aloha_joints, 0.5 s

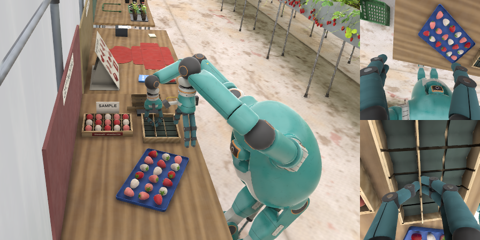R joints 99 107 -80 109 106 -83 -144, 409 -440 40, -10 2 -100, -98 20 10, 0, tips 0 -7 145, 12 8 146, -12 8 146. L joints 148 58 -79 75 -59 115 -33, 484 140 355, 0 0 -100, 0 -100 0, 126, tips 0 75 145, 12 -74 147, -12 -74 147. Torso joints 394. Camera 905 1157 1027, -32 -81 -50, -94 32 8
[2.585, 1.012, -1.373, 1.306, -1.033, 2.008, -0.584, 1.00, 0.000, 0.075, 0.145, 0.012, -0.074, 0.147, -0.012, -0.074, 0.147, 1.734, 1.869, -1.396, 1.910, 1.849, -1.453, -2.519, 0.00, 0.000, -0.007, 0.145, 0.012, 0.008, 0.146, -0.012, 0.008, 0.146, 0.394]

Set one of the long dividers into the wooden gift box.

[2.585, 1.012, -1.373, 1.305, -1.033, 2.008, -0.584, 1.00, 0.000, 0.075, 0.145, 0.012, -0.074, 0.147, -0.012, -0.074, 0.147, 1.721, 1.866, -1.402, 1.912, 1.842, -1.433, -2.518, 0.03, 0.000, -0.011, 0.145, 0.012, 0.011, 0.146, -0.012, 0.011, 0.147, 0.394]
